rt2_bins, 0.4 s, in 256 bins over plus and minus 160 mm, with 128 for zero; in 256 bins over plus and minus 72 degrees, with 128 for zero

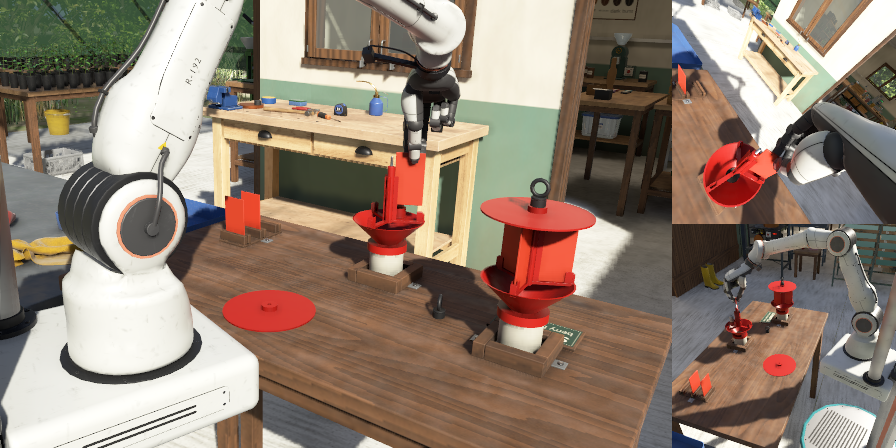R 725 172 1140, 6 5 -100, 72 68 7, 0, tips 21 57 176, 34 75 178, 9 76 177, -15 61 79, -31 59 72. Base. Camera -193 -709 1392, 60 74 -31, 78 -62 4

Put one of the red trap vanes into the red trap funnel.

0 128 128 106 128 128 128 255 128 128 128 128 128 128 128 128 128 128 128 128 128 128 128 128 128 128
